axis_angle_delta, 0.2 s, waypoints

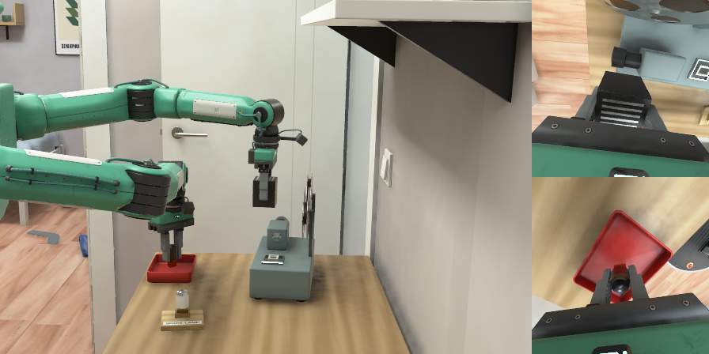R 497 232 851, 0 -1 -100, -78 -62 1, 26. L 740 277 1000, -1 0 -100, -23 -97 0, 58. Base. Camera 531 -1445 1414, 12 97 -21, 99 -12 1

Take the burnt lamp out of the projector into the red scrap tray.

right position: 0.0 0.0 -1.3; rotation: 0.55 -0.51 0.66 0.1; gripper: 0.0
left position: 0.0 0.0 0.0; gripper: 4.8
base: 0.0 0.0 0.0
